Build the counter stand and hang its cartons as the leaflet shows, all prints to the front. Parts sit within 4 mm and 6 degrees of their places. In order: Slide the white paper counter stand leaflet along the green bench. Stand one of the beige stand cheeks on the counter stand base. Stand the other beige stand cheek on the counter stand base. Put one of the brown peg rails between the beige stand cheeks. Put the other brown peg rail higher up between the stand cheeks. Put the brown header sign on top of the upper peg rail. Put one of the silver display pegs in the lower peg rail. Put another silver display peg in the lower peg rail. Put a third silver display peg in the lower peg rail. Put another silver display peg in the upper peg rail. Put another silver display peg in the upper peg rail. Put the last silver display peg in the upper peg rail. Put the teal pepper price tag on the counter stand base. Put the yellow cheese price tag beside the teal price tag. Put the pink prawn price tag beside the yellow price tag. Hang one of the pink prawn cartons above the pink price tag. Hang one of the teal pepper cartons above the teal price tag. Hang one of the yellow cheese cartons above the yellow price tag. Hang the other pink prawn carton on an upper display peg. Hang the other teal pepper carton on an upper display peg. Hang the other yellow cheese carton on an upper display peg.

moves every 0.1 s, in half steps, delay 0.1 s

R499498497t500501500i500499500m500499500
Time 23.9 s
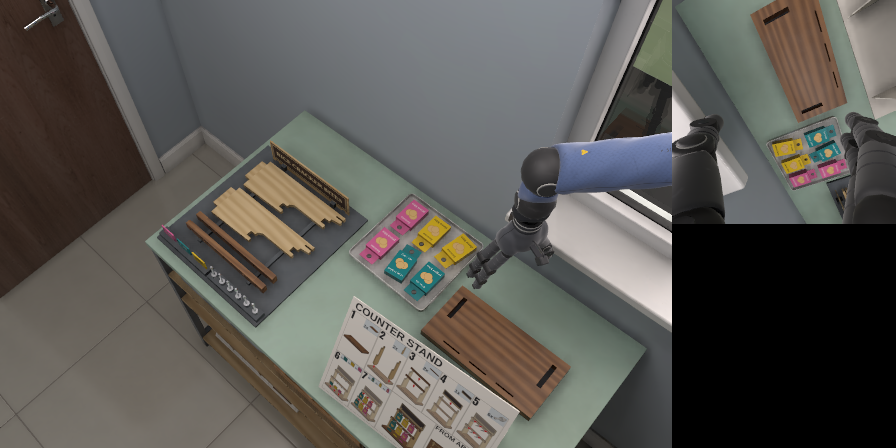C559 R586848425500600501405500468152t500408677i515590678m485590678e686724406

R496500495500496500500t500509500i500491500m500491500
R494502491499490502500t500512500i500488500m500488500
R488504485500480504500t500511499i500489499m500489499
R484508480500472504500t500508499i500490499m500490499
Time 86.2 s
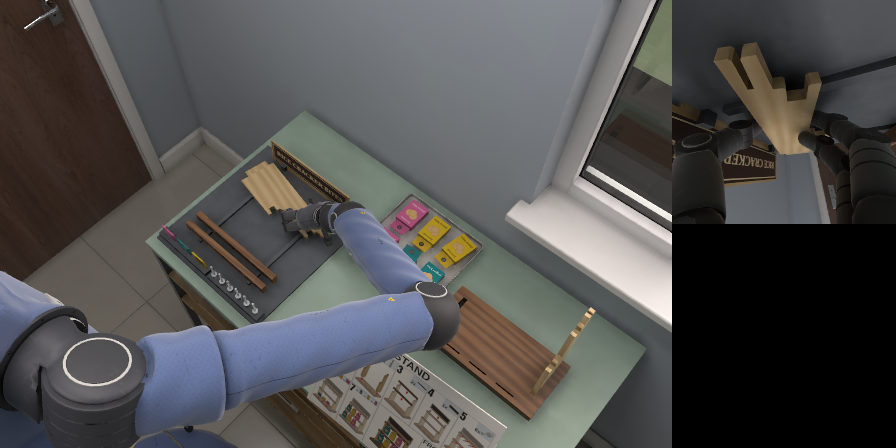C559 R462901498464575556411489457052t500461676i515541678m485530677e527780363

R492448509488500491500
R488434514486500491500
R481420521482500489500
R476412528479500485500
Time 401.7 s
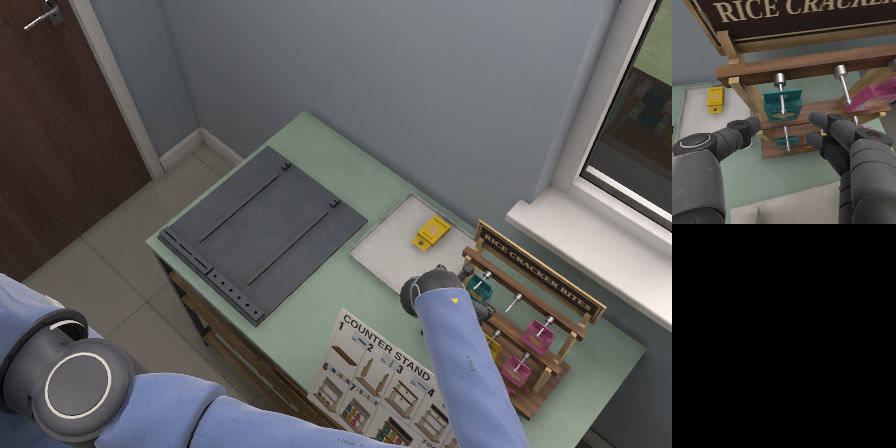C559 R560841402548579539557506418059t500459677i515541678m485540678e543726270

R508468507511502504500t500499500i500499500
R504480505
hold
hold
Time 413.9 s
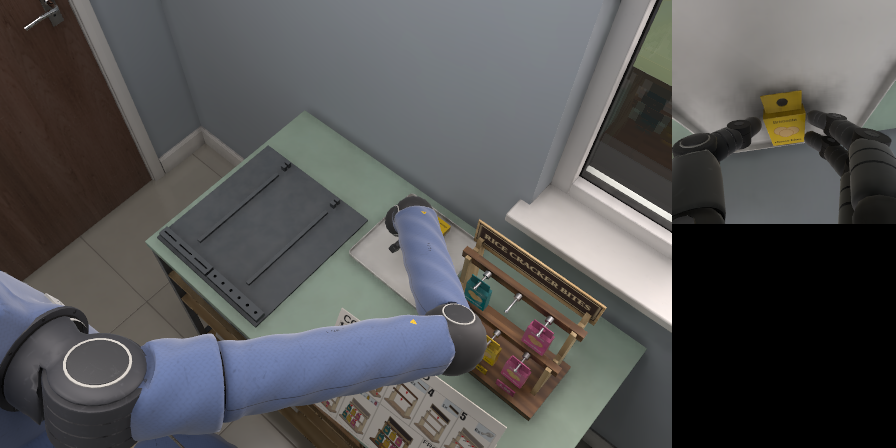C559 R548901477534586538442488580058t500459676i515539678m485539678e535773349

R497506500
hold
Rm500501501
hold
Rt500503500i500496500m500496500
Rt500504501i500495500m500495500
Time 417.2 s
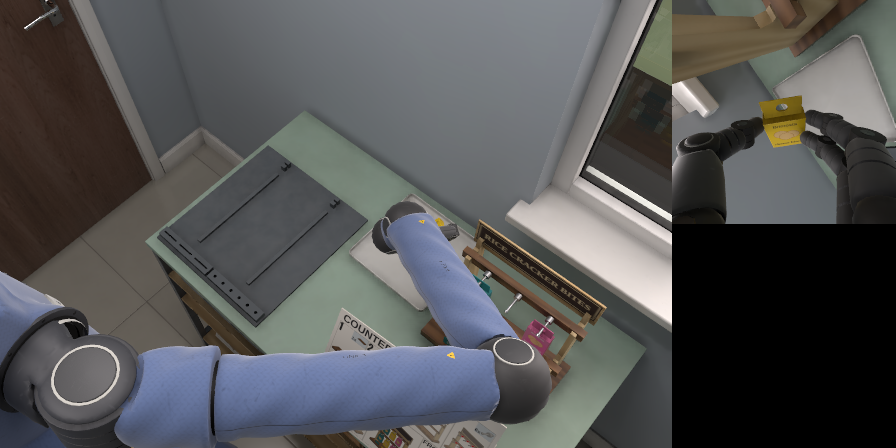C559 R546855445545579541415552493048t500464676i515535678m485533678e548738319

R495450456483464477500
R495452456485464479500
R495452456485464479500
R498454454483464478500
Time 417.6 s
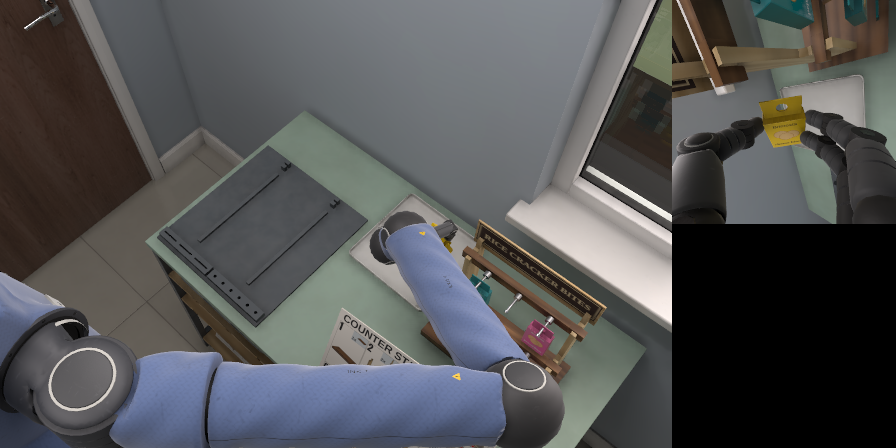C559 R545845436546577544430562465048t500464676i515535678m485533678e549731308

R500460453483466478500
R504466452483466478500
R505470449483466478500
R508474447483466478500
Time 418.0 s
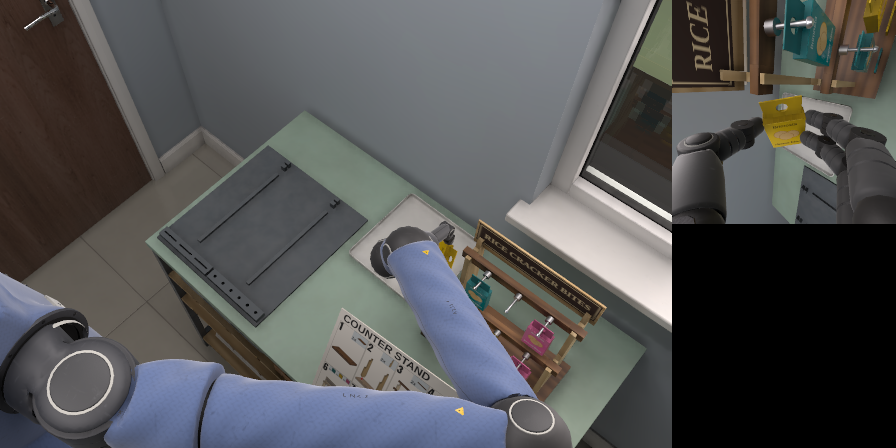C559 R546837426547575546453566441048t500464676i515535678m485533678e548728294

R510478446485466476500
R513486443484466475500e482496416
R514492442482466476500
R517494443482468476500
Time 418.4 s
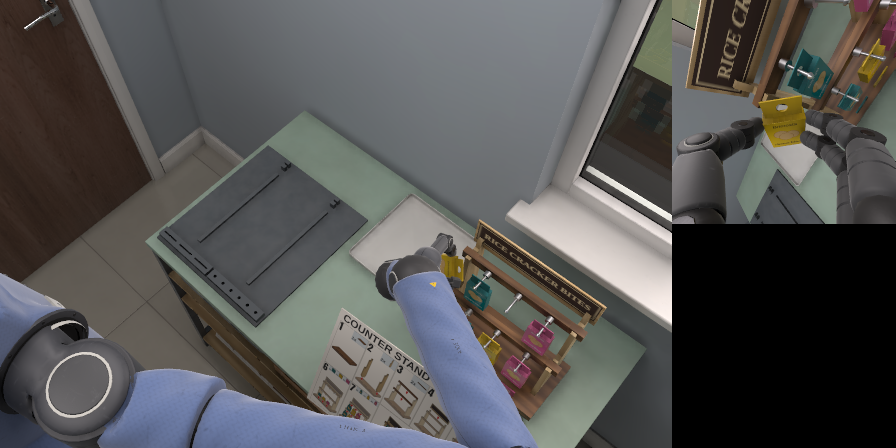C559 R549834414548573548481563424048t500464676i515535678m485533678e545726278

R519498441483468473500
R523498443483468473500
R526500444481468474500
R530500446482468476500
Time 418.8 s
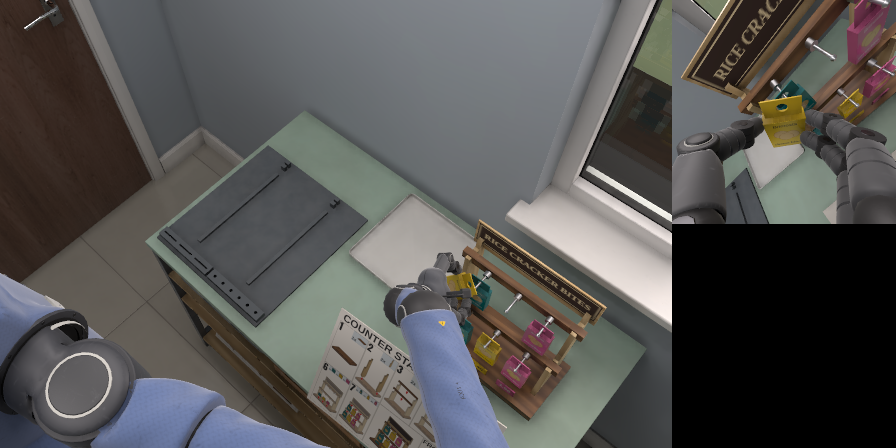C559 R554834402550571549510552415048t500464676i515535678m485533678e540728261

R534500448483468473500
R536498451483468473500
R539500451483468473500
R540500453483470473500
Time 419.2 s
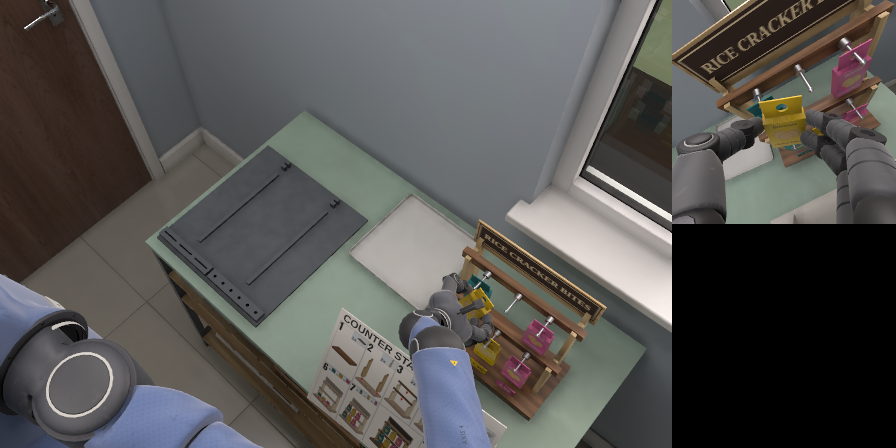C559 R561835391551569551538535415048t500464676i515535678m485533678e534729246

R539504459483472473500
R534516472485476479500
R531528485489484486500
R520532500497492492500
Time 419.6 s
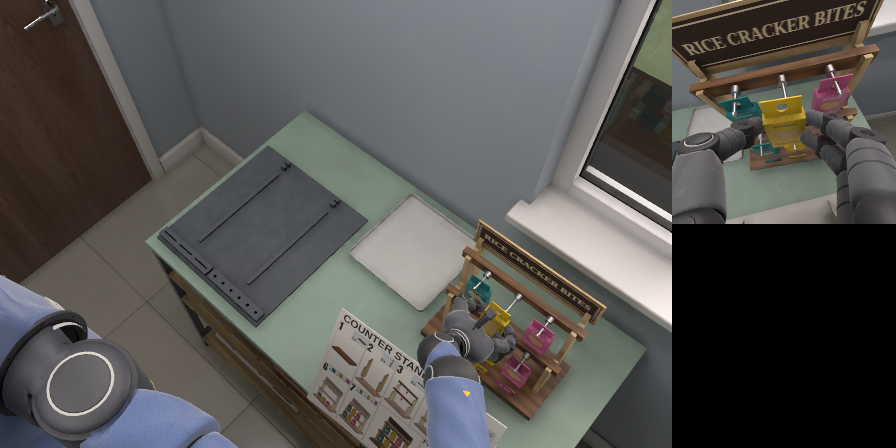C559 R570837384553567552558516420048t500464676i515535678m485533678e529729238

R510530507
R502516506
R498502501500500500500
R496496498
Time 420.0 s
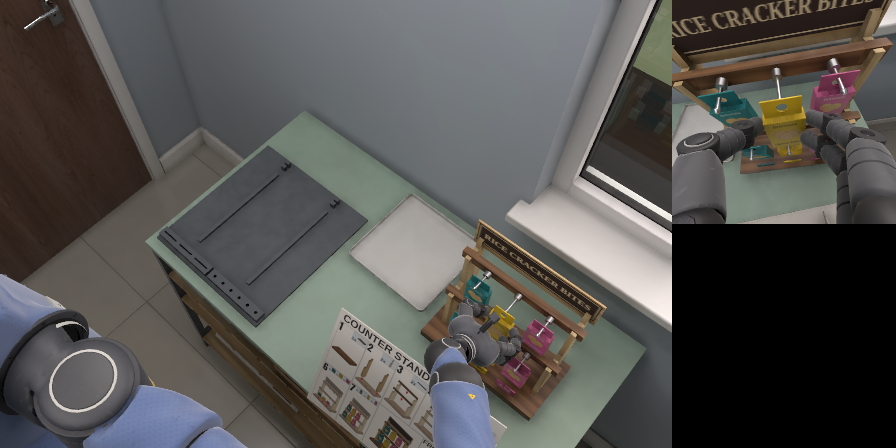C559 R573843384553566553560515422048t500464676i515535678m485533678e531729241

hold
hold
hold
R498498501
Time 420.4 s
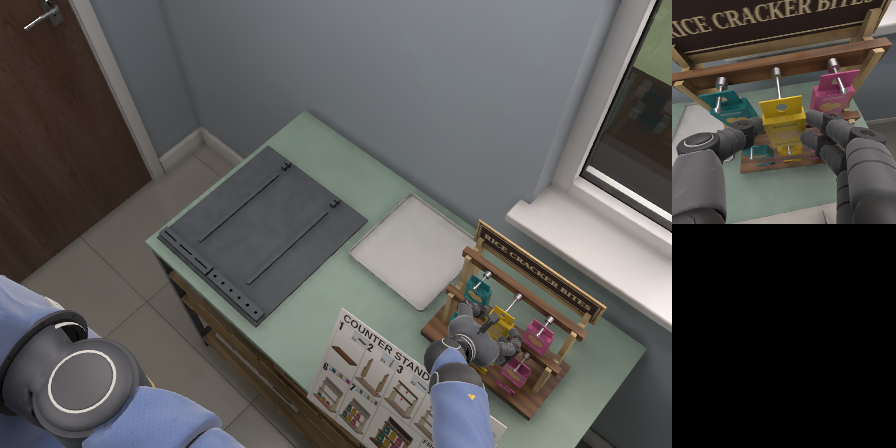C559 R573843384553566553560515422048t500464676i515535678m485533678e531729241

R497498502
hold
hold
hold
R498496501497504500500
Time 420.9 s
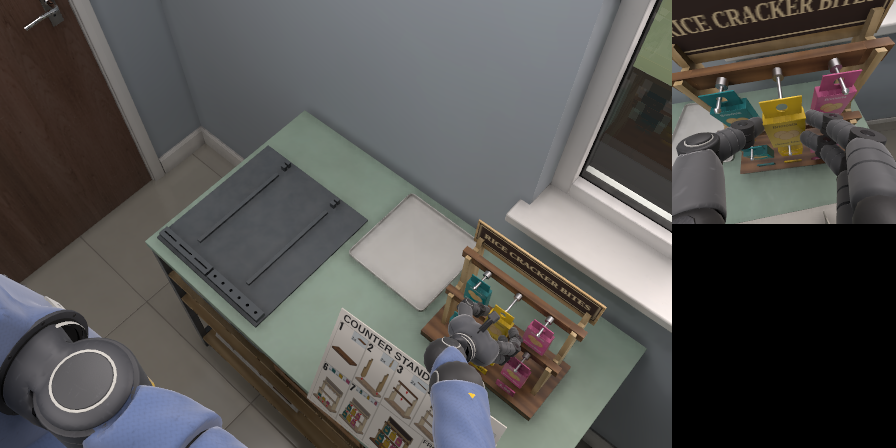C559 R573843385553566553560515422048t500464676i515535678m485533678e531730241

R500496503493506500500
R500496507
R503498508
R504498505
